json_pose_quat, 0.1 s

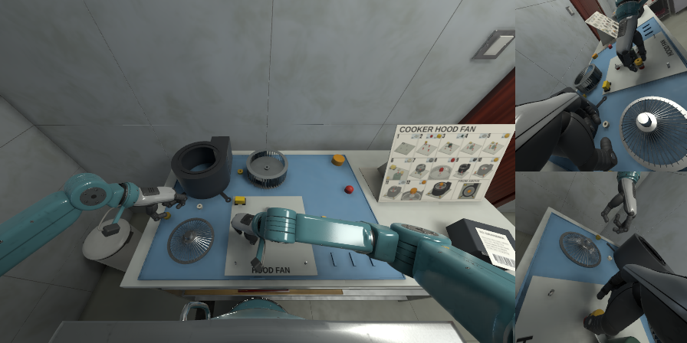R 341 40 850, -1 -1 -100, 62 78 -1, 23, tips 15 19 125, 15 69 125, 6 43 73. L 398 273 903, 0 0 -100, -63 78 0, 16, tips 17 -25 107, 17 -69 108, 6 -44 74. Base. Head 0 49. Camera 131 -1 1405, 66 0 -75, 0 -100 0
{"right": {"position": [0.341, 0.040, 0.850], "rotation": [0.003, -0.329, -0.944, 0.004], "gripper": 0.023, "thumb": [0.015, 0.019, 0.125], "index": [0.015, 0.069, 0.125], "middle": [0.006, 0.043, 0.073]}, "left": {"position": [0.398, 0.273, 0.903], "rotation": [0.001, 0.333, -0.943, 0.001], "gripper": 0.016, "thumb": [0.017, -0.025, 0.107], "index": [0.017, -0.069, 0.108], "middle": [0.006, -0.044, 0.074]}, "base": [0.000, 0.000, 0.000], "head": [0.000, 0.851]}

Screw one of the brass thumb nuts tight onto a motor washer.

{"right": {"position": [0.356, 0.054, 0.851], "rotation": [0.000, -0.329, -0.944, -0.002], "gripper": 0.017, "thumb": [0.015, 0.024, 0.124], "middle": [0.006, 0.043, 0.074]}, "left": {"position": [0.398, 0.274, 0.903], "thumb": [0.016, -0.025, 0.107], "middle": [0.006, -0.043, 0.073]}, "head": [-0.003, 0.852]}
